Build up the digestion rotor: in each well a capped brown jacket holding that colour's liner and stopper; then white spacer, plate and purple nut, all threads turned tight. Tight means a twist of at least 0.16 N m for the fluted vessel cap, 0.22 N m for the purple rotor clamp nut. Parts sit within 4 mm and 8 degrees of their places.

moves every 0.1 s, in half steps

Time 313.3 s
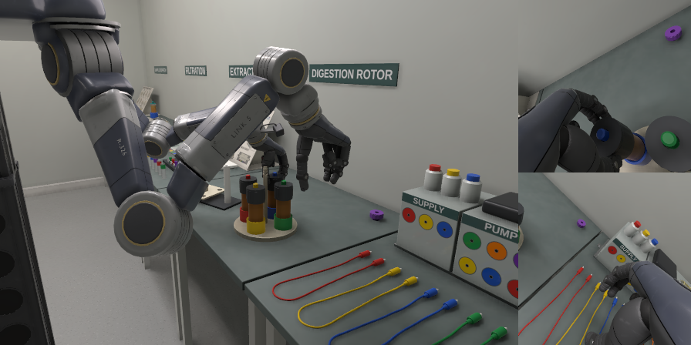C517 R529553414500600500578499563057t515510624i524583625m506583625r490540566l479539560e462555370 L511581507500600500433500425044t515483624i524423625m506424625r490460564l479461558e422552515

L497506500t504459486i498523494m499520493r500500497l501499497
L497522500i498523495m500520494r500500497l501500497
L497530500499520502500r500500497l500500498
L496532499498564503500i497522495r500500497l500500498
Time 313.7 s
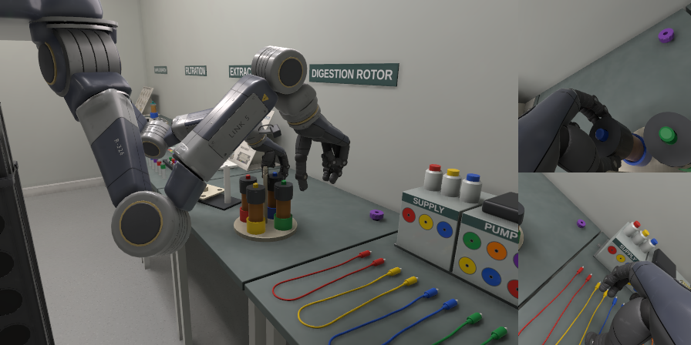C517 R528552414501600501578499563057t515510624i524583625m506583625r490540566l479539560e462555370 L512582507501600500425501434043t513483624i524425625m506425625r490460560l479461554e421553516

L496532502499598504500e447524547
L494532501500606503500r500499497l500499498e453514549
L494530501500606503500
L494532501499604504500
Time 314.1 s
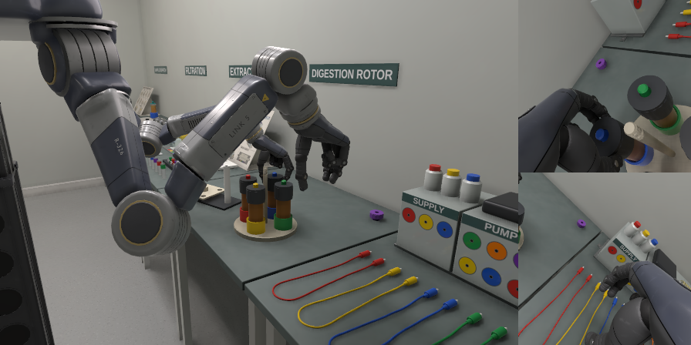C517 R528553414500600501578499563057t515510624i524583625m506583625r490540566l479539560e462555370 L512582507501600501400501506043t517483624i523424625m506426624r490459557l479460552e413554526

L496532499499602504500r500499499l500499499
L494532498499602504500
L491532498499602504500
L491532498500602503500t498458486r499499499l500499499
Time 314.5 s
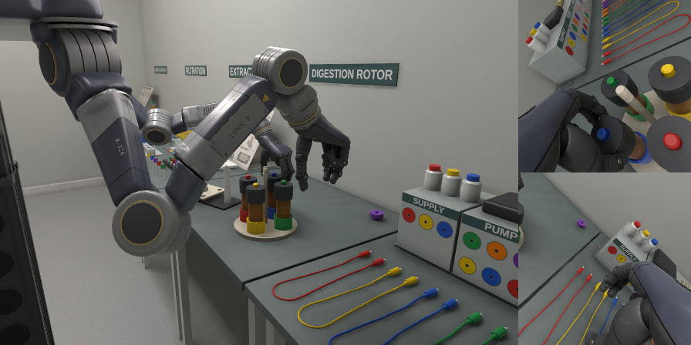C517 R528553414500600501578499563057t515510624i524583625m506583625r490540566l479539560e462555370 L512582507501600500423500564042t522483624i523424625m505428624r490458557l478459551e419546532

L491532498500598503500
L488530499500576503500
L488530499500538503500
L487530500500514503500
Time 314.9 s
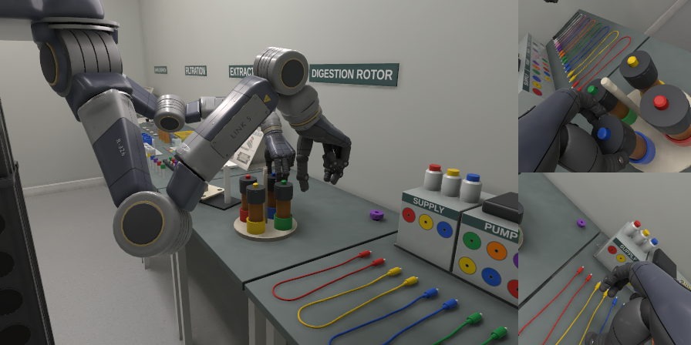C517 R529553414500600501578499563057t515510624i524583625m506583625r490540566l479539560e462555370 L513582507501600500464501593042t525483624i522424625m505429624r490457556l478458551e430535529

hold
hold
L489516502
L489504502t497468492i500517497m501512497
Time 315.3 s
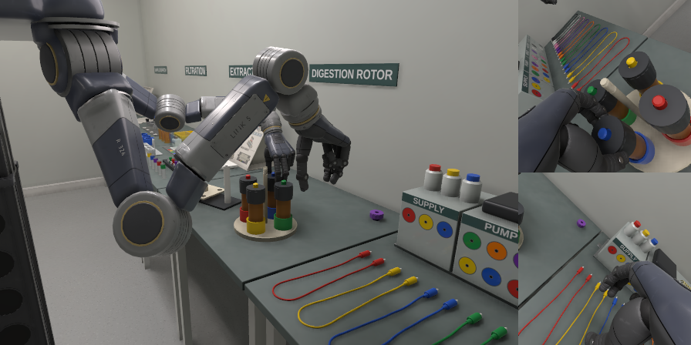C517 R529553414500600501578499563057t515510624i524583625m506583625r490540566l479539560e462555370 L512582507501600500465500594042t524484624i522424625m505428624r490457556l478458551e430535529

L490500500t498489499i500506500m500504499
L490498500t501501500i500499500m500500499
Lt501502500i499498500m500498500
Lt501502500i499497500m500497500
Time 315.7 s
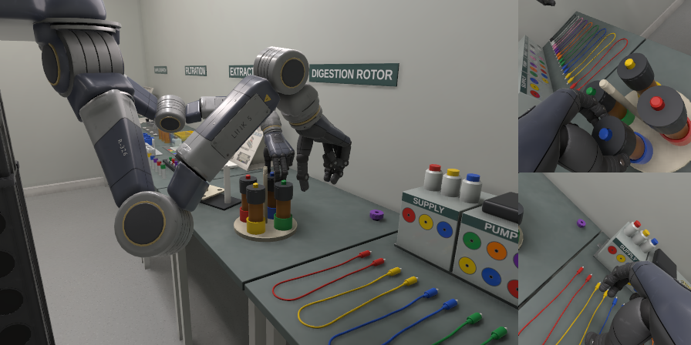C517 R529553414500600500578499563057t515510624i524583625m506583625r490540566l479539560e462555370 L511582507500600500466500594047t525486624i522422625m505426624r490457556l478458551e430535530

L494500501500500500500t500503499i500496500m500496500
Lt496505500i501494500m501492501r500500503l501502503
Lt493503500i501496500m501493501r500501504l500501503
Lt492501500i501499500r500502507l501502506
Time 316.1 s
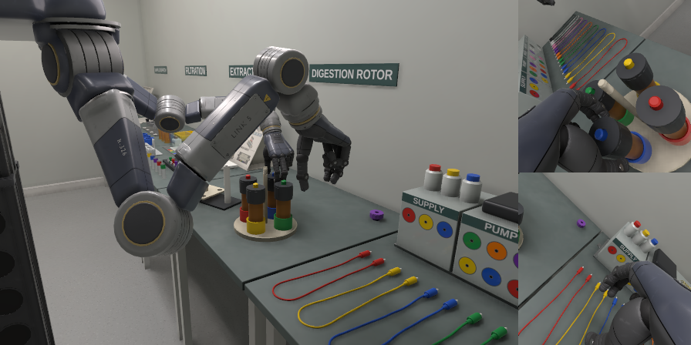C517 R529553414500600500578499563057t515510624i524583625m506583625r490540566l479539560e462555370 L511582507500600500466500594058t520490624i523416625m506418625r490458559l478459553e430535530

Lr500501504l500501503
Lt497499500r500499503l501502503
L498498499r500500502l501501503e502486511
Lt499500500r500500502e502476521
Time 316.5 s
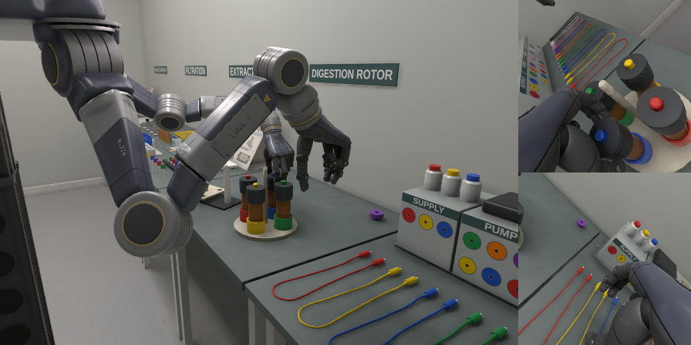C517 R529553414500600501578499563057t515510624i524583625m506583625r490540566l479539560e462555370 L511582507500600500466500594057t516489624i523417625m506418625r490459564l479461558e430534531

Le502472524
L496498502r500501501e502472521
Lr500501501e503472520
Le502472517
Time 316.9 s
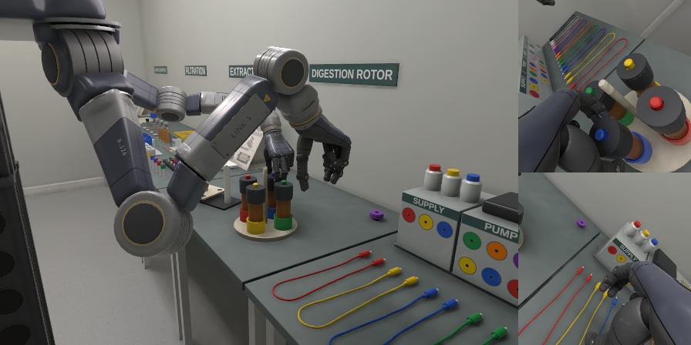C517 R529553414500600500578499563057t515510624i524583625m506583625r490540566l479539560e462555370 L511582507500600500466500594057t516490624i523417625m506418625r490460565l479461559e429529536

Lr500500501e504470515
Le505468514
Le507468510
Le505474506
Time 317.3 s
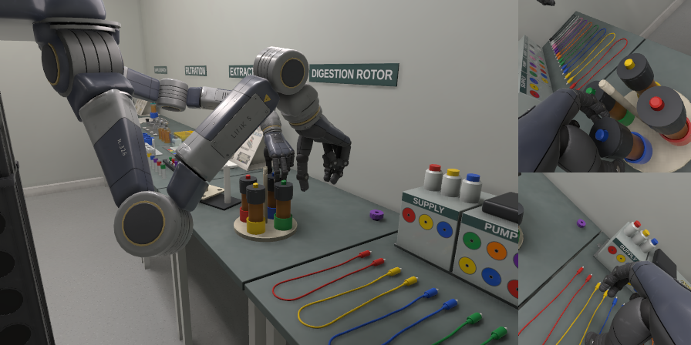C517 R529553414500600501578499563057t515510624i524583625m506583625r490540566l479539560e462555370 L511582507500600500466500594057t516490624i523417625m506418625r490460566l479461559e430522540

hold
hold
hold
L496474499
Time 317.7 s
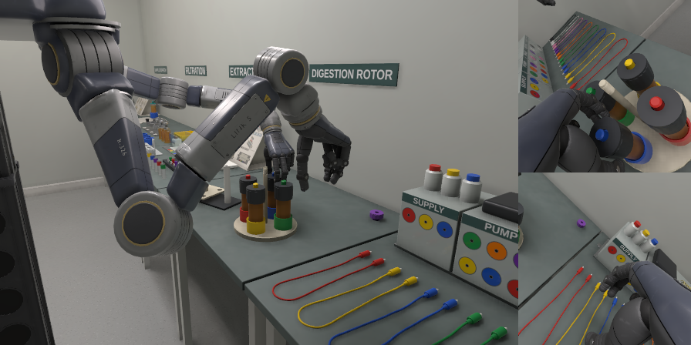C517 R529553414500600501578499563057t515510624i524583625m506583625r490540566l479539560e462555370 L511581507500600500466500594057t516490624i523417625m506418625r490460566l479461559e430520540

L493444502e498470516
L483422512500492500500e483462535
L469420524500482500500t499495500i500504500m500504500e463466552
L455444539500474500500t499487500i500512500m500512500e441480561
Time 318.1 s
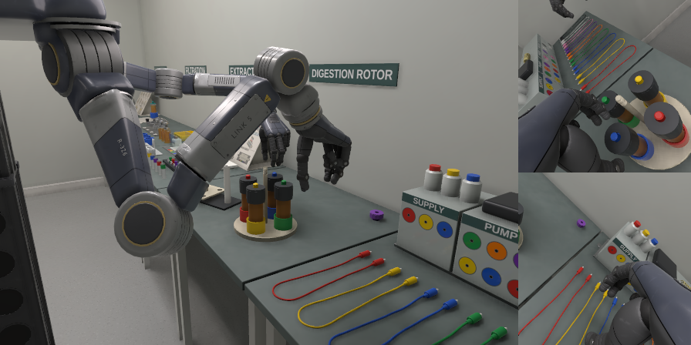C517 R529553414500600501578499563057t515510624i524583625m506583625r490540566l479539560e462555370 L507566510500600500458500591052t515487624i523419625m506420625r490460566l479461559e425513548

L444476548500468500500i500512500e425494563
L439498551498464499500t500497500i500501500m500501500e418504558
L437508550498464499500t501485497i500507498m500506498r500500498l500499499
L438512549499464502500t500498500i500504500m501503500r501500500l500500501
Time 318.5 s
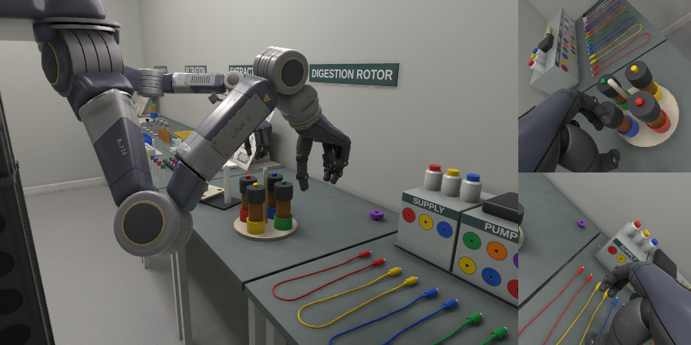C517 R529553414500600501578499563057t515510624i524583625m506583625r490540566l479539560e462555370 L494565521500600500435500576028t515473623i523430625m506429624r490460565l479461559e407513561

L438512549499464502500t500499500r500500501l500500501
L440510550500464500500t501491498i500505499m500505499r500500499l500500499e418498528
L440512550500464500500t500502500i501500500m500499500r499500500l500499500e420494522
L440516550500464500500t501492498i500505499m500504499r500500499l500500499e420494517
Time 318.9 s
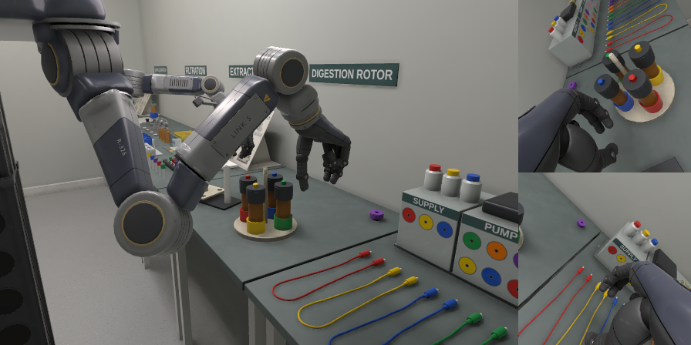C517 R529553414500600501578499563057t515510624i524583625m506583625r490540566l479539560e462555370 L481568532500600500417500556023t515471623i524433625m506432624r490460565l478461559e388513567

L441522548500466500500t499506502i500497501m500498501r500500501l500500501
L450526540502472501500
L463528529502478501500
L479518514500488500500i500499500
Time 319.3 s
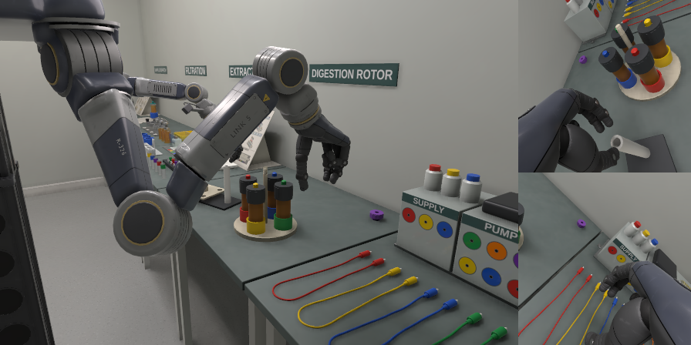C517 R529553414500600500578499563057t515510624i524583625m506583625r490540566l479539560e462555370 L472574540500600500407500538028t515475625i524431625m506431625r490460566l478461560e374514568

hold
L497500500
hold
L498502499
L500514500
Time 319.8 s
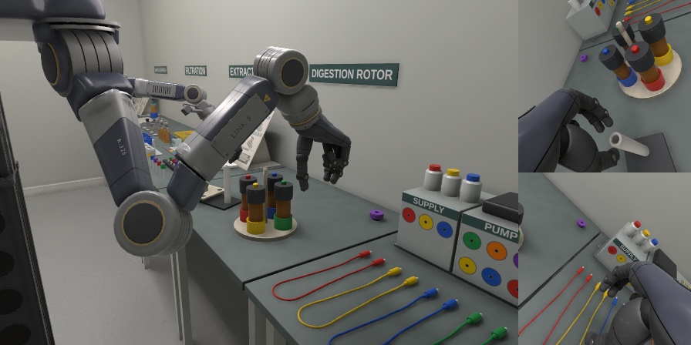C517 R529553414500600500578500563057t515510624i524583625m506583625r490540566l479539560e462555370 L472574540500600500407500538028t514475625i524431625m506431625r490460566l478461560e373515568

L500528500502500501500t501495500i500504500m500504500
L500534500t501488500i500512500m500511500
L498530499m500511500e505512496
L498518499t500494498i500502499m500502499e504506498
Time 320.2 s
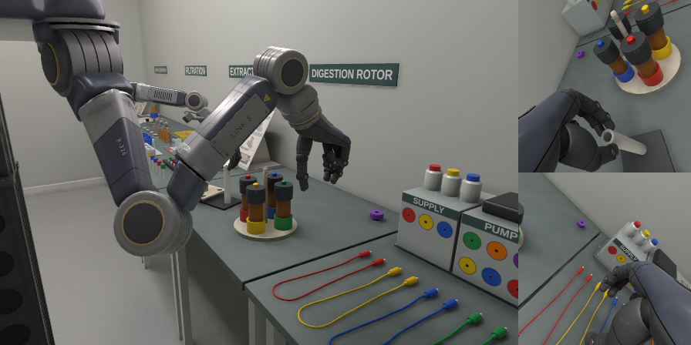C517 R529553414500600500578499563057t515510624i524583625m506583625r490540566l479539560e462555370 L472581541500600500407500538015t515469625i524439626m506439626r490460566l478461560e373518568

Lt501487495i499503498m500501498r500500497l501500498e503502500
Lt502480493i498506497m499505497
Lt502482493i498509497m499507497r500500497l501499497
Lt502482494i498510497m500509497r500500497
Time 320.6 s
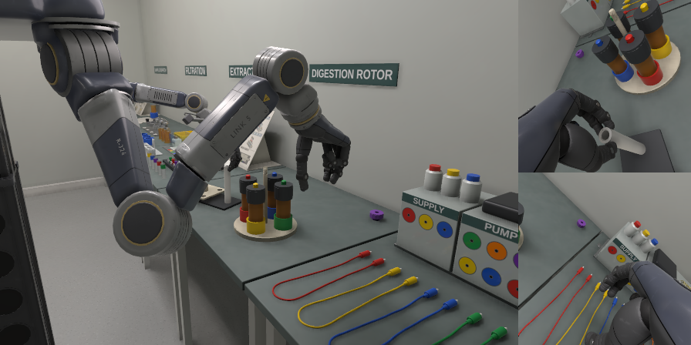C517 R529553414500600500578499563057t515510624i524583625m506583625r490540566l479539560e462555370 L472581540500600500407500538013t515466624i524437625m506438624r490460563l479461557e374518568

Lt502483494r500500497l501500498
L497498498m500508497r500500497l500500498
L497474498r500500497l500500498
L498444499
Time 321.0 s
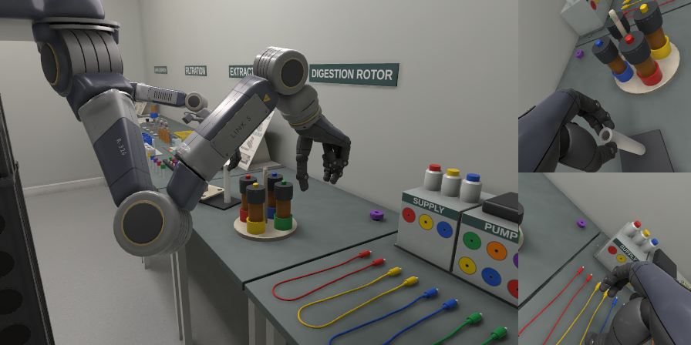C517 R529553414500600500578500563057t515510624i524583625m506583625r490540566l479539560e462555370 L472580540500600500407499538013t515466624i524437625m506438625r490460560l479460554e373517568

L500414500t501489497i499507498m500505498r500499497l500499498e500454510
L498396499t501488496i499508498m500506498l500499498e502442511
L500388493500498500500t502485495i499509497l500499498e506438509
L506390485500494500500t502483494i498509497m500508497r500499499e516442505
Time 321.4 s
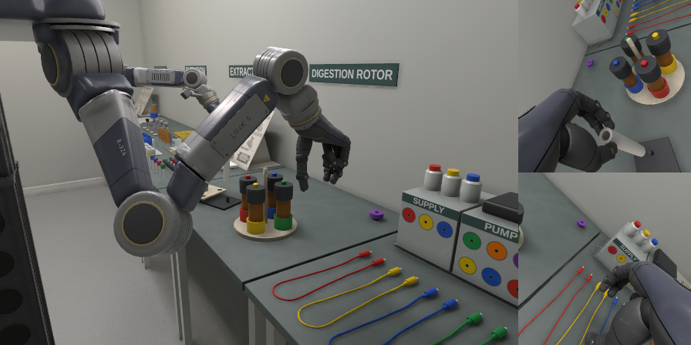C517 R529553414500600500578500563057t515510624i524583625m506583625r490540566l479539560e462555370 L472559540500600501407500537013t515466624i524438625m506438625r490459557l478459552e373506570

L518396473500490500500t502482494i498510497l500499499e528440503
L526404459500486500500r499499499e538432499
L534414445500482500500r499499499e553430493
L542426434500476500500e565434487
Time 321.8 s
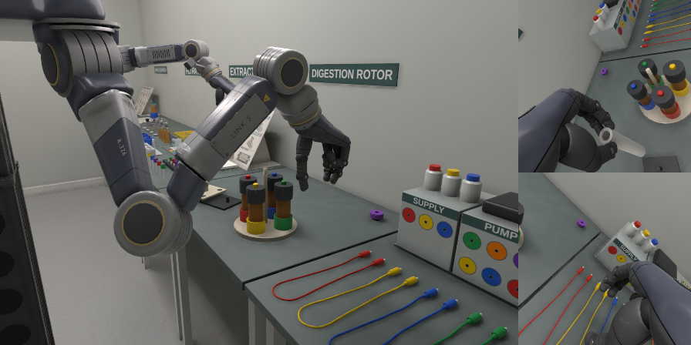C517 R529553414500600500578500563057t515510624i524583625m506583625r490540566l479539560e462555370 L477540534500600501404499529013t515466624i524438625m506438625r490458556l478458551e381491570

L550440425500472500500e580438478
L553452417498470499500e593460470
L556466412500468497500e599470462
L558480411501468498500e604466448
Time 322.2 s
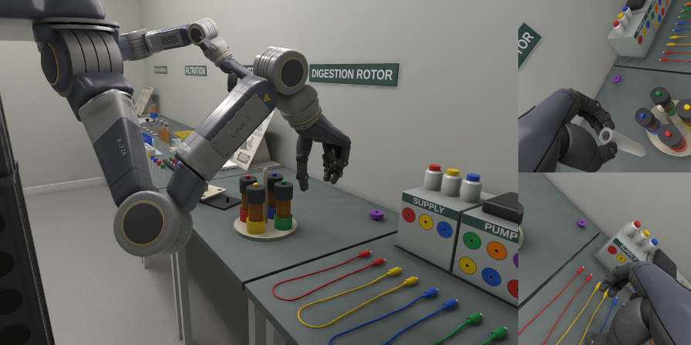C517 R529553414500600500578499563057t515510624i524583625m506583625r490540566l479539560e462555370 L488528517500600500400500509013t515466624i524438625m506438625r490458556l478458551e400481563

L556500412500468500500e603468437
L554518415498468499500
L542530434500476497500
L527532458501484498500
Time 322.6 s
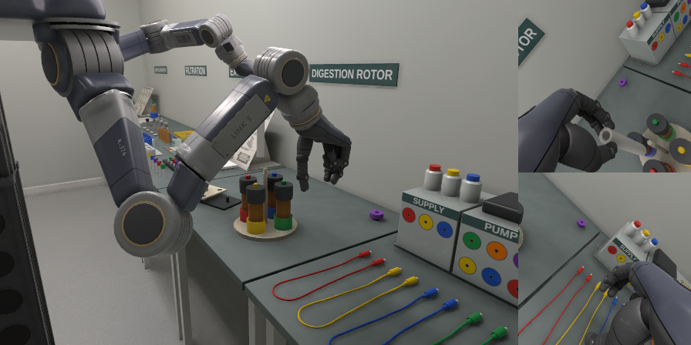C517 R529553414500600500578500563057t515510624i524583625m506583625r490540566l479539560e462555370 L502530497500600501401500484013t515466624i524438625m506438625r490458556l478458551e421477550

L510520480
Lt502485495i498509497m499507497r500499500
L496498502t502488497i498507498m500505498
hold
